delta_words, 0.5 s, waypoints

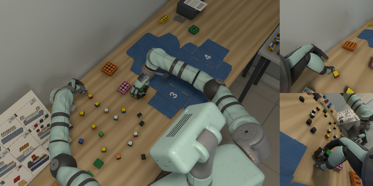R -5 1152 739, 0 100 0, -80 0 -60, 51, tips 13 7 105, 20 71 106, 6 71 106. L -270 1116 740, 51 82 28, 48 0 -88, 18, tips 13 -18 104, 13 -61 106, 5 -36 62. Base. Camera 1185, -1 84 54, 100 1 0

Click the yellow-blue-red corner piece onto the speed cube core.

R down 1 tipaway 0 close 16t505552478i498473494m499474491 L left 2 down 1 away 1 tipaway 0 close 1t500500500i500501500m500500500 B500500500
